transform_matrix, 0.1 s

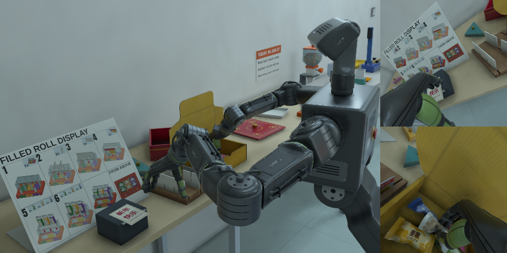R 543 -148 43, 0 1 -100, 99 -16 0, 11, tips 17 33 125, 21 59 125, 4 59 126, -12 59 122, -27 61 110. L 440 330 147, 0 -1 -100, -100 -1 0, 96, tips 15 12 123, 21 -106 124, 4 -106 125, -13 -107 122, -28 -104 102. Base. Camera -207 1211 740, 50 -80 -34, -86 -52 -5
right matrix: 0.160 0.987 0.002 0.543 0.987 -0.160 0.007 -0.148 0.008 0.001 -1.000 0.043; gripper: 0.011; thumb: 0.017 0.033 0.125; index: 0.021 0.059 0.125; middle: 0.004 0.059 0.126; ring: -0.012 0.059 0.122; little: -0.027 0.061 0.110
left matrix: 0.006 -1.000 0.001 0.440 -1.000 -0.006 -0.009 0.330 0.009 -0.001 -1.000 0.147; gripper: 0.096; thumb: 0.015 0.012 0.123; index: 0.021 -0.106 0.124; middle: 0.004 -0.106 0.125; ring: -0.013 -0.107 0.122; little: -0.028 -0.104 0.102
base: 0.000 0.000 0.000

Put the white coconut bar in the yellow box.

right matrix: 0.160 0.987 0.002 0.543 0.987 -0.160 0.008 -0.148 0.008 0.001 -1.000 0.043; gripper: 0.024; thumb: 0.015 0.022 0.124; index: 0.021 0.071 0.125; middle: 0.004 0.071 0.125; ring: -0.012 0.067 0.121; little: -0.028 0.074 0.110
left matrix: 0.006 -1.000 0.001 0.440 -1.000 -0.006 -0.008 0.329 0.008 -0.001 -1.000 0.147
